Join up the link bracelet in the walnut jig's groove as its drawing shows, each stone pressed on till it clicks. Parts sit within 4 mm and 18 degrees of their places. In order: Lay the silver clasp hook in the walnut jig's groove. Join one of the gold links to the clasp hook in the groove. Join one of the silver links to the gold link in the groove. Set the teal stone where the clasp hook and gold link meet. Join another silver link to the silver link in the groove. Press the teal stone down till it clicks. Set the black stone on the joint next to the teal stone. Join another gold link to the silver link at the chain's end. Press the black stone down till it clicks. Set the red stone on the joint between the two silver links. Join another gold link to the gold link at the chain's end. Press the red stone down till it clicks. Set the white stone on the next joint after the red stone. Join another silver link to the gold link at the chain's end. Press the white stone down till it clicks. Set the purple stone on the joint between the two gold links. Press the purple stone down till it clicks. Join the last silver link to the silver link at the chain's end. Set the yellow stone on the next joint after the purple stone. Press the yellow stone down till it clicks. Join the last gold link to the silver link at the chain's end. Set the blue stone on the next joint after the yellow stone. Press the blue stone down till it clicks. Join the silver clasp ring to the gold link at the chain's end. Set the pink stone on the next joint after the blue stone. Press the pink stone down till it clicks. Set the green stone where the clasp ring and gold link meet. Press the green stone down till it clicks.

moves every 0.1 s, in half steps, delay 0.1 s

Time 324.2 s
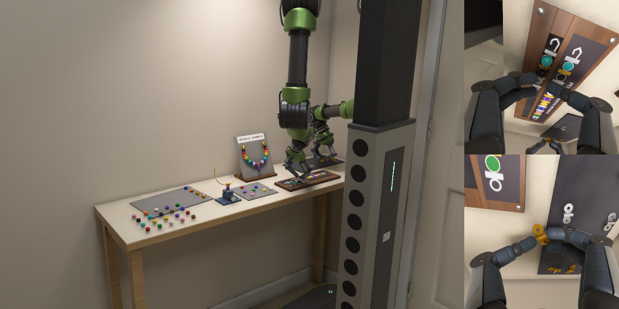C516 R611658748500599510433492574012t500485629i512514630m488514630e651572690 L576660699521597509427509568016t500518629i512484631m488484631e556570606

R428508343493556505500 L386482480499442504500
R430512347492554504500m500499500 L356484476496428505500
R439516368492548501500 L337490473495418506500
R451516394491540498500 L328496471493414505500
R467518431493528496500 L327502473493414505500
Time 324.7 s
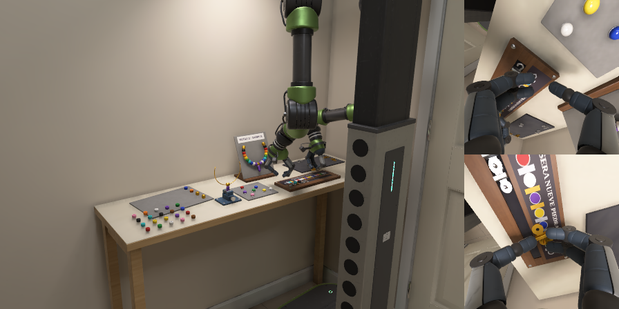C516 R598659718502600507464494593012t500485629i512514630m488513630e658571688 L552657696514598515406508533019t500519629i512482630m488482631e561569602

R479516459494516498500 L332506474493416505500
R490512481 L353510479493426505500
L380514481493440505500
L421518486495460503500
R501500498499500502500 L455516491497476503500
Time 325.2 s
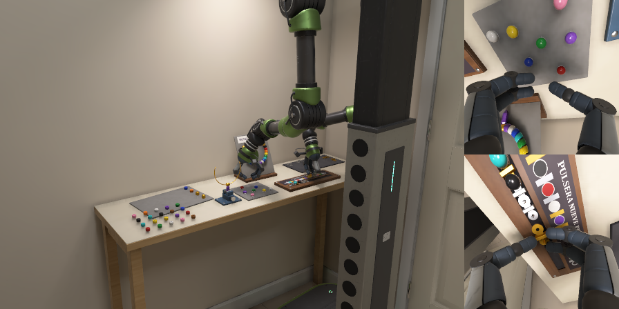C516 R593662709505600504476498597012t500485629i512514630m488513630e657571690 L518658691503599515403507475019t500519629i512482630m488482631e567571613

R501500498 L481512495
hold
hold
hold
hold
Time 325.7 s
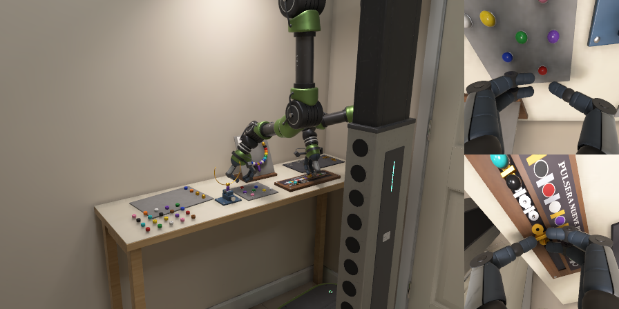C516 R593662709504600503476498597012t500485629i512514630m488513630e657571690 L512661689500599514406505465019t500519629i512482630m488482631e565571617

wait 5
R503500497
hold
hold
hold
R497502497 L501504498
R494504495 L503510500
R492508491500498500500 L503518500
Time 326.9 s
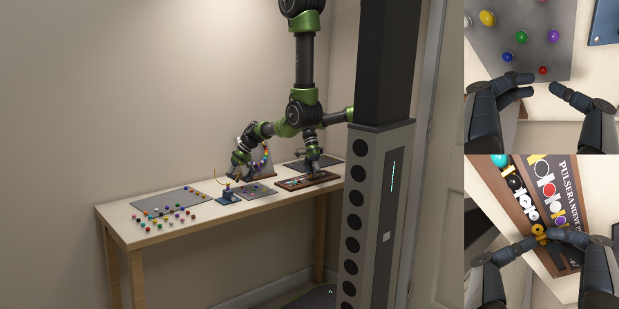C516 R593663708504600503476498597012t500485629i512514630m488513630e657571690 L512661689500599514406505465019t500519629i512482630m488482631e565571617

R489512488 L504522498
R491514489 L503524497
R494514492 L501522498
R497510495 L500518500
R500508497 L501512498
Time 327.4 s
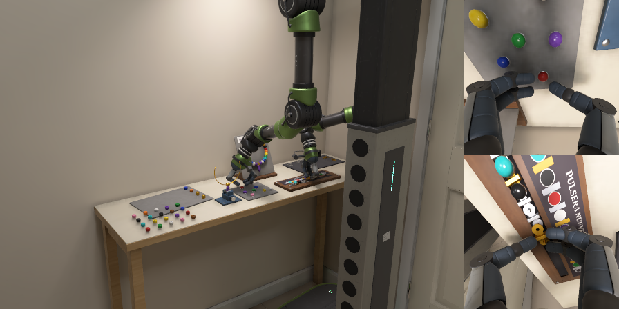C516 R591665707504600503475498597012t500485629i512514630m488513630e655571691 L512666689501599514406506465019t500519629i512482630m488482631e564572619

R501506498 L501506498
R501506498
hold
hold
hold
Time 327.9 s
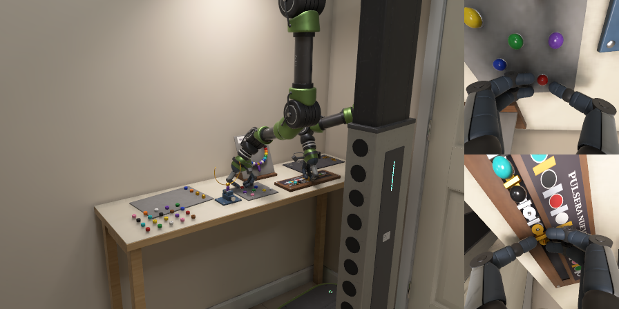C516 R590667706504600503475498597012t500485629i512514630m488513630e654571692 L512668689500599514406505465019t500519629i512482630m488482631e564572620

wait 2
Lt500495500i500505500m500505500
hold
Lt500495500i500505500m500505500
R500500500 Lt500496500i500505500m500505500
Lt500498499i500501499m500502499
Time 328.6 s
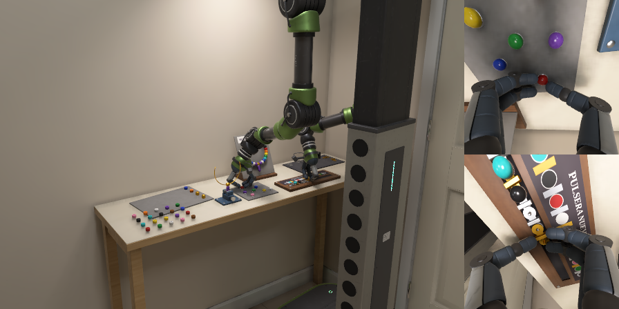C516 R591667706504600503475498597012t500485629i512514630m488513630e654571692 L512668689500599514406505465010t500514629i512487630m488487631e564572620

Lt500497498i500502499m500502499
Lt500497498i500503499m500502499
hold
Rt500501500i500498499 Lt500498500
Rt500500499i500499500
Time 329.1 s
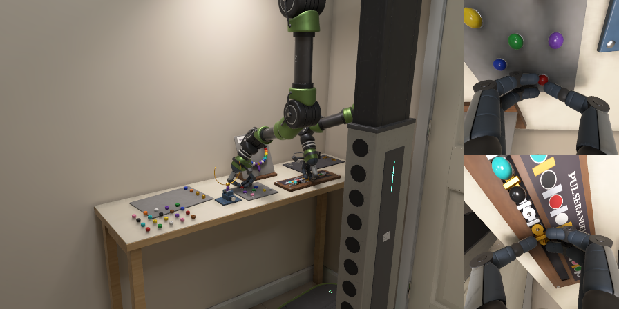C516 R590667707504600503475498597012t500485629i512514630m488513630e654571692 L512667689500599514406505465005t500512628i512488631m488490630e564572620

Rt500498500i500502500m500502500
Rt500497500i500503500m500503500
Rt500497500i500503500m500503500 Li500504498
hold
hold
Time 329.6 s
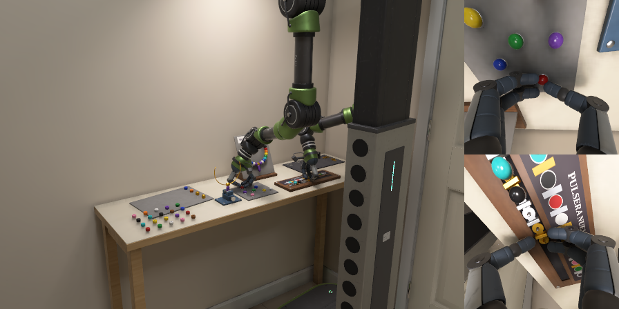C516 R590667707504600503475498597018t500482628i512517631m488516630e654571692 L512667689500599514406505465005t500511629i512488631m488491630e564572620

Rm500501500
Rt500499501
hold
R501496498 L501498498
R503494500 L501494498
R503490500m500501500 L501486498
R501484498 L501478498
R501480498i500501500m500502501 L501474498
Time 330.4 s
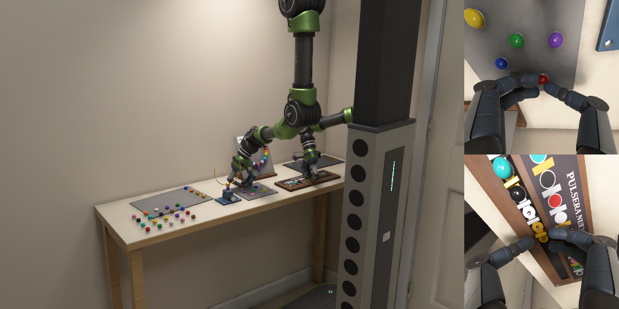C516 R591666707504600503475498597020t500481629i512518631m488517630e655571692 L512666689501599514406506465005t500511629i512488631m488491630e564572619

R501478498 L500474500
R501480498 L501476498
R501484498 L501480498
R501490498 L501486498
R501494498
